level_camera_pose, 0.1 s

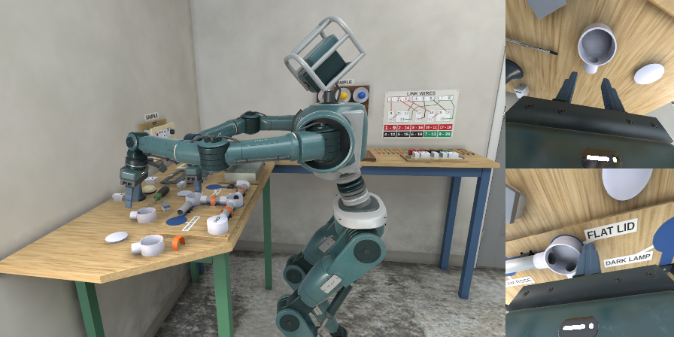R -226 397 1096, 0 100 0, 20 0 98, 0. L -422 358 950, -24 97 1, -5 0 -100, 45. Base. Camera 1277, -1 26 96, 100 4 0
R444599524500600500520500598000 L395590487476597501495500400045 B500500500

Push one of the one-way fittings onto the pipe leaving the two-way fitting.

L394597488
